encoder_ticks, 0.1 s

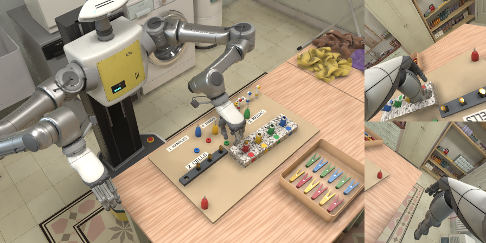R joints 54 89 -22 102 -98 86 -148, 567 -405 249, 0 0 -100, 100 -8 0, 104, tips 9 -10 133, 25 112 135, 7 113 135, -11 113 131. L joints 85 48 -72 116 54 -84 89, 668 56 141, 6 -3 -100, -100 0 -6, 15, tips 15 -29 134, 16 -73 135, 7 -47 80, -11 -43 71. Torso joints 620. Base. Camera 1128 -572 1076, -51 45 -73, 70 71 -6
2662,3058,1800,3211,934,3023,368,104,9,-10,133,25,112,135,7,113,135,-11,113,131,3010,2594,1228,3369,2658,1088,3055,15,15,-29,134,16,-73,135,7,-47,80,-11,-43,71,620,0,0,2048

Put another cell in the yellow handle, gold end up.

2665,3057,1799,3210,934,3025,367,104,9,-10,133,25,112,135,7,113,135,-11,113,131,3030,2527,1214,3365,2664,1045,3103,15,14,-28,134,16,-73,136,7,-47,80,-11,-43,71,618,0,0,2048
